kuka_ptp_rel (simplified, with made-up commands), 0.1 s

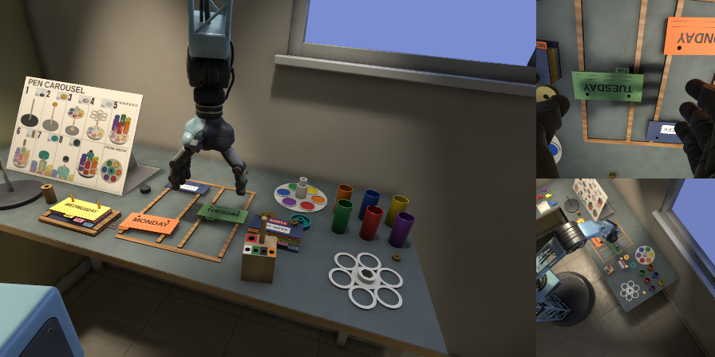R joints 28 43 22 111 -29 31 -66, 665 -118 908, 1 0 -100, 18 98 0, 137, tips 0 -81 176, 30 79 178, 0 79 178, -30 78 178. Torso joints 580. Camera 55 -239 1268, 88 -4 -48, 1 -100 9

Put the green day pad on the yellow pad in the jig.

PTP_REL {A1 0.09, A2 1.15, A3 -0.59, A4 -0.52, A5 -0.44, A6 -0.71, A7 -0.26}
GRIP(137.4)
